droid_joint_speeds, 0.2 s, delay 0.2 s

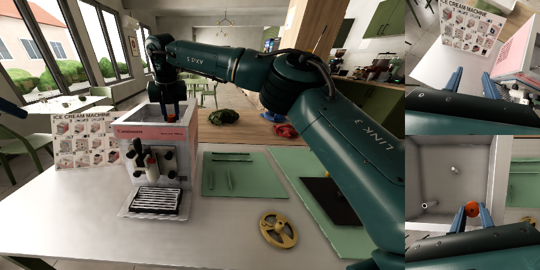R joints 116 2 -99 53 -76 90 51, 582 -2 347, 26 0 -97, -1 -100 0, 29. L joints 139 69 -109 100 -89 79 30, 512 380 413, 64 0 -77, 0 -100 0, 45. Torso joints 379. Base. Camera 118 -18 532, 85 -18 -50, -20 -98 0

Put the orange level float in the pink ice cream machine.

[-0.03, 0.02, -0.02, 0.07, -0.02, -0.05, 0.04, 1.00, 0.00, 0.00, 0.00, 0.00, 0.00, 0.00, 0.00, 0.59, 0.000, 0.000, 0.000, 0.00]
